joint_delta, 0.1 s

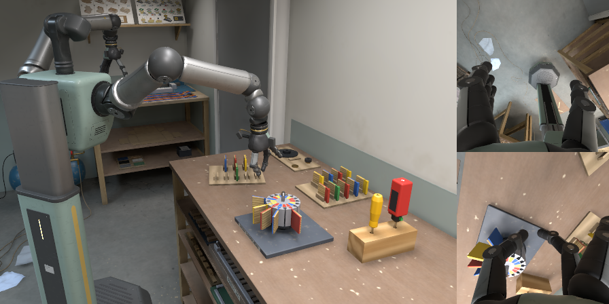R joints 43 131 -71 94 -60 29 79, 162 -742 162, 13 -2 -99, 97 -19 13, 15, tips 0 -17 145, 23 103 129, 0 15 147, -23 103 129. L joints 141 12 -144 64 -84 60 -150, 606 239 375, 0 0 -100, 0 -100 0, 126, tips 0 76 145, 23 -74 147, 0 -74 147, -23 -74 147. Torso joints 731. Base. Camera -987 -1121 678, 86 38 -35, 40 -92 -1

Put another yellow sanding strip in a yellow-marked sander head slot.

R436470564518518523335501t500500500i500501499m500500500r500501499 B500500500
